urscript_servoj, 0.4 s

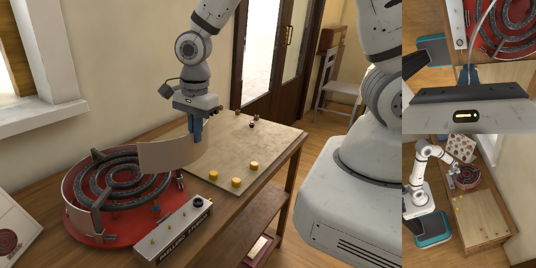R joints -19 22 126 -1 32 -67, 450 130 227, 0 -1 -100, 100 -5 0, 4. Torso joints 576. Base. Camera 96 593 535, 52 -72 -46, -81 -59 0
servoj([-0.3273, 0.3793, 2.2041, -0.0212, 0.5624, -1.1743])
rq_move(247)
set_torso([0.576])
set_base([0.000, 0.000, 0.0000])

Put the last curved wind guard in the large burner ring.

servoj([-0.5321, 0.4588, 2.0809, -0.0091, 0.5968, -0.9797])
rq_move(255)
set_base([0.000, 0.000, -0.0002])
